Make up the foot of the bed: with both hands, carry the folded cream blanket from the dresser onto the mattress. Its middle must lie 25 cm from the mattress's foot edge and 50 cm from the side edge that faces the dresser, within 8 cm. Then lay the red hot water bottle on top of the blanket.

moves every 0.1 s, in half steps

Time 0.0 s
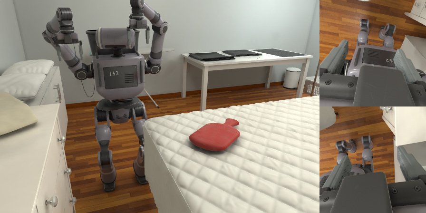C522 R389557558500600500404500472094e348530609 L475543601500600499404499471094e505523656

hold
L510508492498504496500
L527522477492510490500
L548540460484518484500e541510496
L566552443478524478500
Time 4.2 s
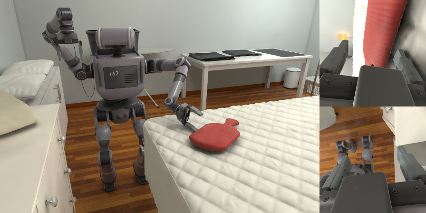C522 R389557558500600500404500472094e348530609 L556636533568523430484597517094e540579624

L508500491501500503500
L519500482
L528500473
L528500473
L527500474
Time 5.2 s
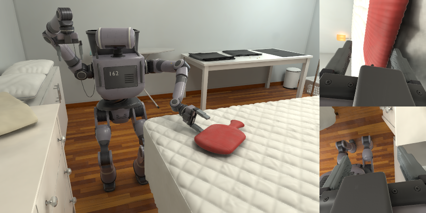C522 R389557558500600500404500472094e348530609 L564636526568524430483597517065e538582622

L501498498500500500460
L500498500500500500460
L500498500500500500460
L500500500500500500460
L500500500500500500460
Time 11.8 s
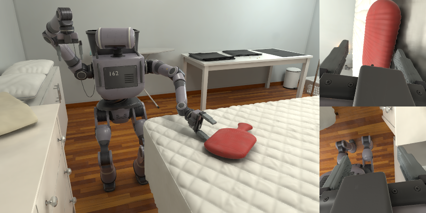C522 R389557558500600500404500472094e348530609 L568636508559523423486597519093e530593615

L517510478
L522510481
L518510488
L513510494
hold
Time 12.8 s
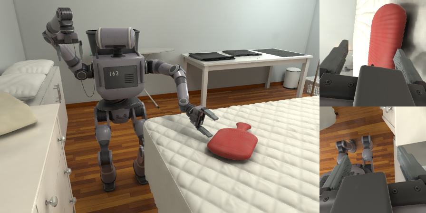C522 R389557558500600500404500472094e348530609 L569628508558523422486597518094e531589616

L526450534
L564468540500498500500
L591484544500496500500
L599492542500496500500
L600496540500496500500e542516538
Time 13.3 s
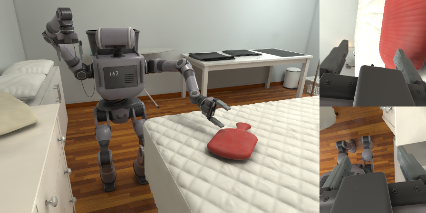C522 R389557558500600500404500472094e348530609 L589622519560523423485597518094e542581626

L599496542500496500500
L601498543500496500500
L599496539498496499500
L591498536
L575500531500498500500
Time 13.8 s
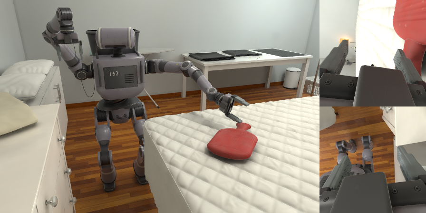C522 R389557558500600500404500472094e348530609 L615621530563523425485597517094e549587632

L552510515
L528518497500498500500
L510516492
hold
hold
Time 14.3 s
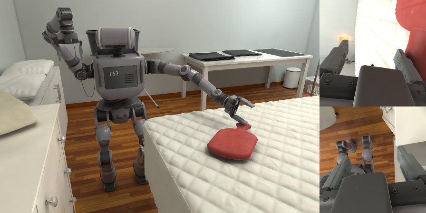C522 R389557558500600500404500472094e348530609 L620624531563523426485597517094e547593629

hold
hold
L500504500
L500508500
L501510498
L500508500
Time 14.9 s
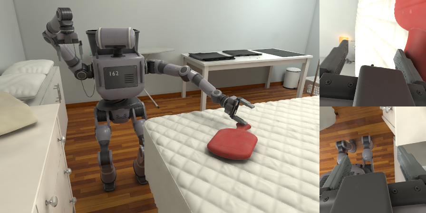C522 R389557558500600500404500472094e348530609 L620625531563523426485597517094e547594629

L500508500
L499506502
L484506509501498503500
L472504517501494506500
L458506523503494507500
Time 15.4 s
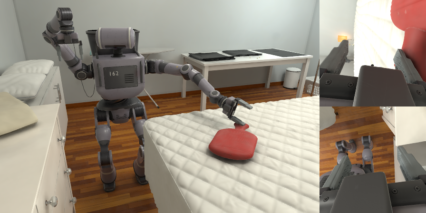C522 R389557558500600500404500472094e348530609 L618627532564524427484597517094e550590633

L453506524503492507500
L448508523503492507500
L446508519503492507500
L447506515503492507500
L447506511503492507500
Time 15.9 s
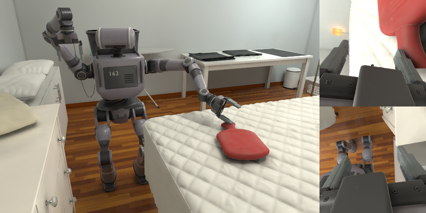C522 R389557558500600500404500472094e348530609 L603628538568529433476596517093e553582639

L447506508502492508500
L445508504502492508500
L443508498503492507500
L446508495503492507500
L454508493503494507500
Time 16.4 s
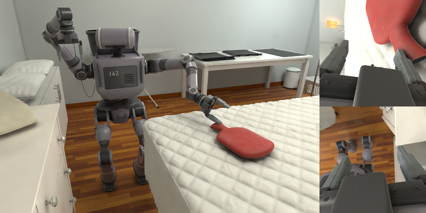C522 R389557558500600500404500472094e348530609 L589628539572534439470594516093e551578637

L466508494501496506500
L479508496
L492508497501500503500
L498508499
hold
L498504499
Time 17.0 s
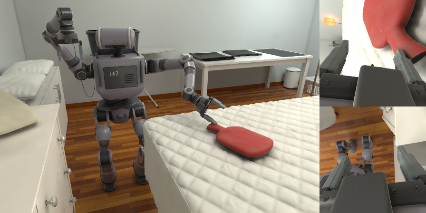C522 R389557558500600500404500472094e348530609 L584628538572535440467593515093e550577635

L497486501
L496468502500498507500
L497470498492492523500
L495488489481486543500
L497506486475482556500
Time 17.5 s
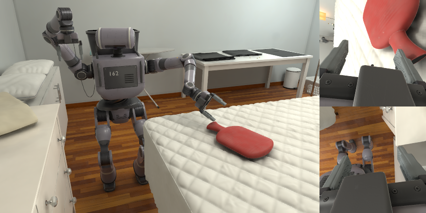C522 R389557558500600500404500472094e348530609 L583623538570541442456589510094e550575637

L497512483475480560500
L497512483473476562500
L496516485473474562500
L499522487474470557500
L501528491473466554500
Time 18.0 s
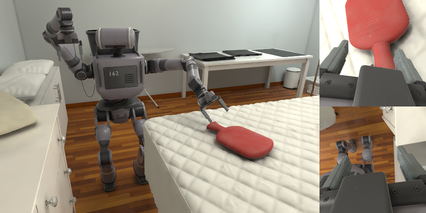C522 R389557558500600500404500472094e348530609 L583627533553563443416547473094e551580635

L499530490475464553500
L503530492476464551500
L503534492480470542500
L503538492485478531500
L504542491491488518500
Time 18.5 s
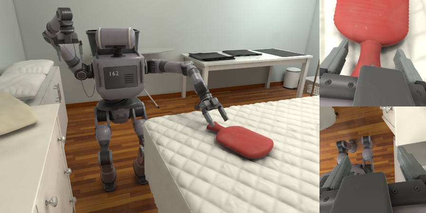C522 R389557558500600500404500472094e348530609 L584637531542570443418502443094e550587633

L504544491
L506544492
L504536493500500500460
L502522497500500500460
L501508498500500500460
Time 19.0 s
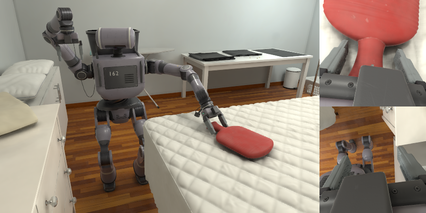C522 R389557558500600500404500472094e348530609 L585646529541571442419499441094e547593630

hold
hold
L500500500501500498460
L500500500501500498490
L500500500500500500490
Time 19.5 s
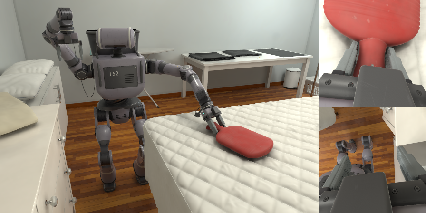C522 R389557558500600500404500472094e348530609 L585647529541571443419499441058e547593630

L500500500500500500490
hold
hold
hold
L498482503
L497462505
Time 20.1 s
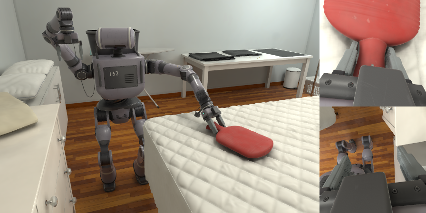C522 R389557558500600500404500472094e348530609 L584646530541571443419499441057e548592630

L494438506498502499500
L486428507
L458438506497504498500
L427460505497508498500
L407480503498512499500e507474512
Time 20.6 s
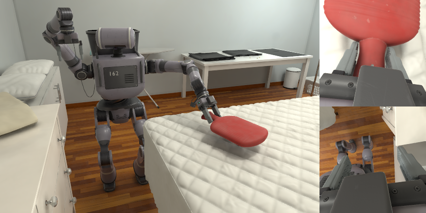C522 R389557558500600500404500472094e348530609 L575632531539571442417499444057e551584635

L401492501498512499500e499476504
L396498501498512499500
L393500501498514499500
L396498501498514499500
L396498498497512498500
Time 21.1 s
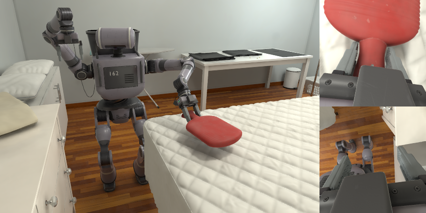C522 R389557558500600500404500472094e348530609 L548631531532572438411499454057e549579634

L396496498497512498500
L401498501498512499500
L413502500498510499500
L426508499
L445510497497504501500
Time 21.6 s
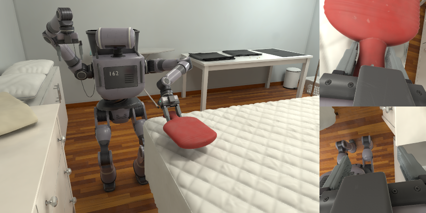C522 R389557558500600500404500472094e348530609 L523632531527572436408500461057e543578627

L463508497496502499500
L482504498
hold
hold
hold
L502498501497500498500
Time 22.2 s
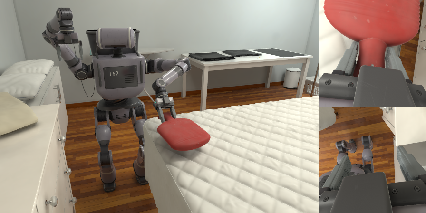C522 R389557558500600500404500472094e348530609 L518634530526571435407499462057e541579625

L500500500
L500518500
L501536498
L500548500
L500544500
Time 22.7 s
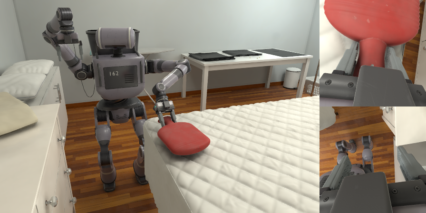C522 R389557558500600500404500472094e348530609 L518641530526571435407499462057e541582624

L500536500
L501526498500500500537
hold
L499506502
hold
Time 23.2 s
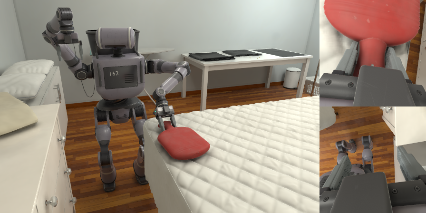C522 R389557558500600500404500472094e348530609 L518646530526570434408499462057e541585624

hold
hold
L500500500500500500500
hold
L499496502
L499476504e501480503
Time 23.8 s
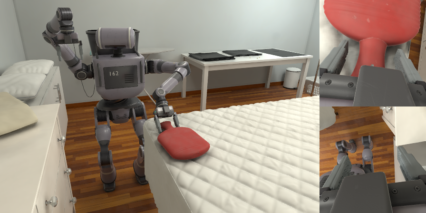C522 R389557558500600500404500472094e348530609 L518646530526571434407499462094e541585624

L496452509500502500500
L490428515501508496500
L483416522503518492500
L475420527503532488500
L470430531504542483500
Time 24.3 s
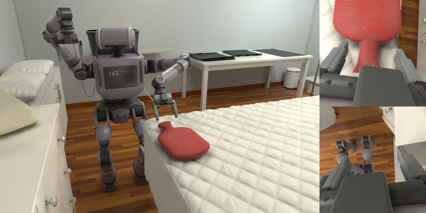C522 R389557558500600500404500472094e348530609 L514628535521570432403505475094e544574629

L467438531505546482500
L468442529505546482500
L473452526504540483500
L481466518503530488500
L489482509502516494500
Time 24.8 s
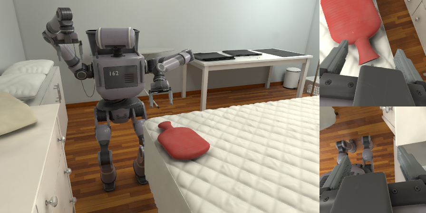C522 R389557558500600500404500472094e348530609 L506614542506571430403520513094e548567637

L496494502
hold
L500500500500500500500
hold
R501500498
R505504496499502497500
R512508493499502494500
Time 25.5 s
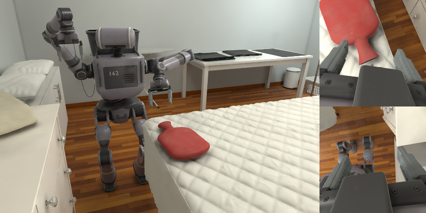C522 R390558557501600500404501473094e348530609 L506613543505571430403521515094e548567637

R518512491497504491500
R526514486496504488500
R533516483496506485500
R537518481496508481500
R544520481496510478500
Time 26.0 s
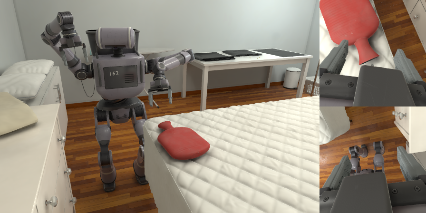C522 R398562553515599496403513478094e347532607 L506613543505571430403521515094e548567637

R552520479496512473500e488518482
R558518478498514470500e486522478
R562516479499518466500e484522480
R567512479501520462500e483522482
R570508482503520459500e482524481
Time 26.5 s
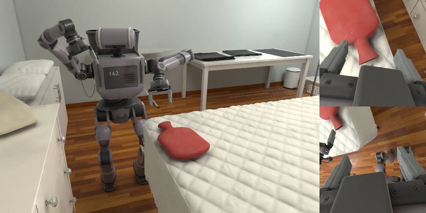C522 R415566548543590490410542492094e344537602 L506613543505571430403521515094e548567637

R573502484507522454500e479526481
R572494485509526451500e478528483
R571484487514528447500e478532483
R568476488518528445500e477534480
R561468488523528441500
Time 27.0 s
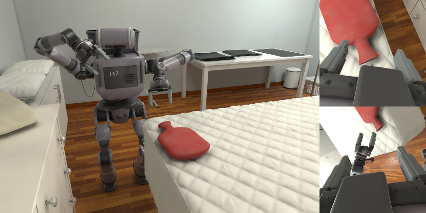C522 R434562544576563485440578519094e339545597 L506613543505571430403521515094e548567637

R553458489527528438500
R542450487530530436500e476538486
R533446486534528434500e474542485
R522450486533524436500e476542486
R513460487531520439500
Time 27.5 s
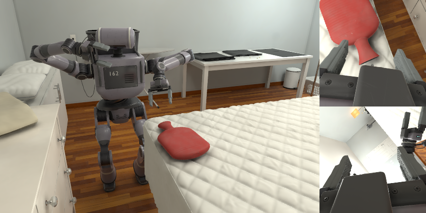C522 R443550541595516475499585552094e332554593 L506613543505571430403521515094e548567637

R506476487529520442500
R498490482527522446500
R487500477529526449500
R473510472531528453500e482544491
R461522469532532456500
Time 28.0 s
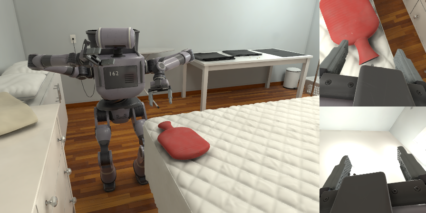C522 R440549535587482453548557567094e328566590 L506613543505571430403521515094e548567637

R449538464535536461500
R441548466535538466500e484540499
R432556465537542469500e484540499
R417558445548548464500
R397544405561556444500
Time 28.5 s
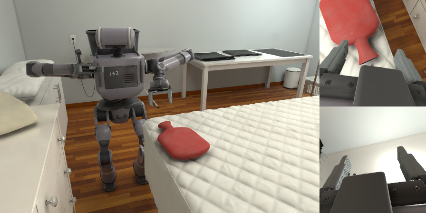C522 R424560526559481421581516556094e323576589 L506613543505571430403521515094e548567637

R379530379566562426500e518492488
R371524380563566417500e525474488
R370522404554568416500e528472487
R375528431543570418500e527472489
R383530456535570422500e527476489
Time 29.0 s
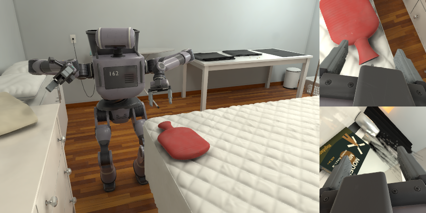C522 R391569499499510400577436493094e329572586 L506613543505571430403521515094e548567637

R390528477528572425500e526476491
R402528495524570432500e524476492
R417526510518568440500e523478494
R429524520514566447500e523480494
R442520529512562453500e521482494
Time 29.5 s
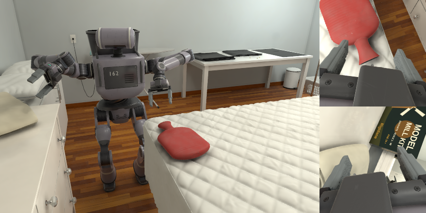C522 R365578498454547424500415447094e335566584 L506613543505571430403521515094e548567637

R452516533509560458500e519484496
R462512535507554464500e518484498
R471510536508550469500e516486498
R478506536507544476500e514488497
R483504532504540479500e513490499
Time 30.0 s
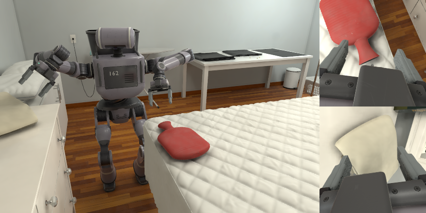C522 R356581508443567453452426453094e339562584 L506613543505571430403521515094e548567637

R488504528504532483500e510492499
R491502525503526488500e507492500
R494500520504520491500
R497500515503516492500
R499500509501510496500
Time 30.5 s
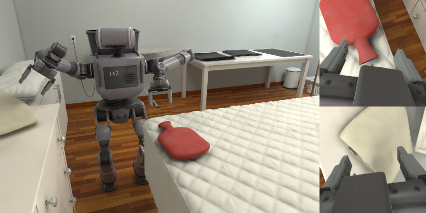C522 R354581513442574467435433463094e341561583 L506613543505571430403521515094e548567637

hold
hold
R500520500500496500500e491498506
R497542501502492501500e479502510
R495564504502490501500e470516509
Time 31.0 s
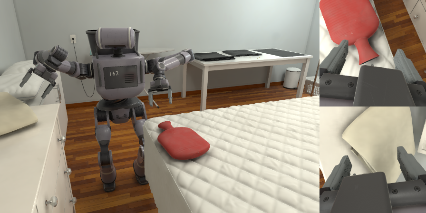C522 R354585514442574466436433462094e339561584 L506613543505571430403521515094e548567637

R495576504500488500500e464528507
R498578503500488500500
R498568503500490500500
R499550502501494498500
R499534502
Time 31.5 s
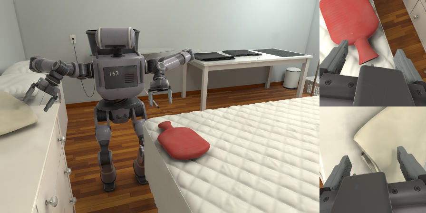C522 R353604515446574461440433456094e332568585 L506613543505571430403521515094e548567637

R500524500500498500500
R500522500
R500520500
R500522500
R500528500
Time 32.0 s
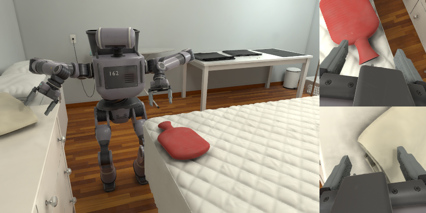C522 R353608515445573459441431457094e331570585 L506613543505571430403521515094e548567637

R498530499
R497526501
hold
hold
hold
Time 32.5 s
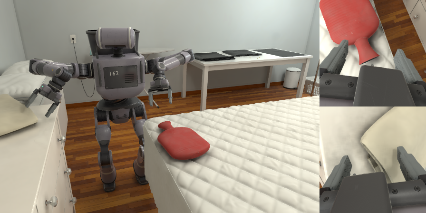C522 R354611515445572458442431457094e330571585 L506613543505571430403521515094e548567637

R501522496
R509530494505502496500
R531530489507502497500
R554526483508502496500e549492473
R577524479509500494500
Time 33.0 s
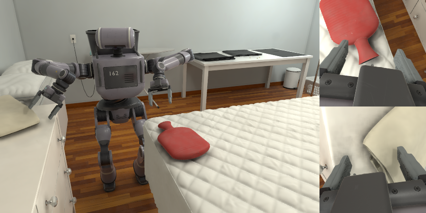C522 R358612513442571460440430461094e336571582 L506613543505571429403521515094e548567637

R585520480509498494500
R583520480509498494500
R583520480506498494500
R584520482506498494500
R585520480
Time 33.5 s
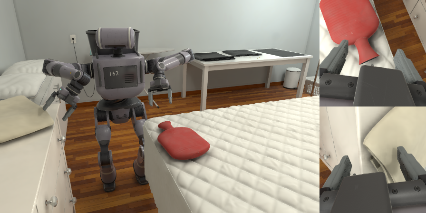C522 R379612508441572463438430463094e355570574 L506613543505571430403521515094e548567637

R584520482507496493500
R584520482507496493500
R584520482506498494500e585510492
R580520484
R568520485506496494500
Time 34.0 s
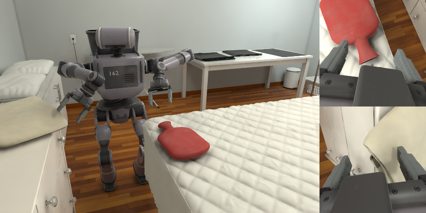C522 R396612504440572465437430465094e376572572 L506613543505571430403521515094e548567637

R553520489
R536520493
hold
hold
hold
R507498497503496499500
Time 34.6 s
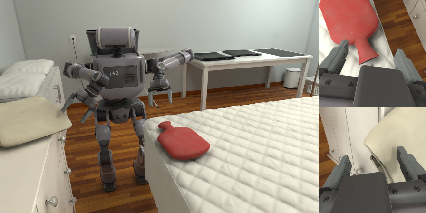C522 R400612503440572466437431465094e384574572 L506613543505571430403521515094e548567637

R502478497498498506500
R497468498493500514500
R485466497487502523500
R482484495486500529500
R483502493486500529500
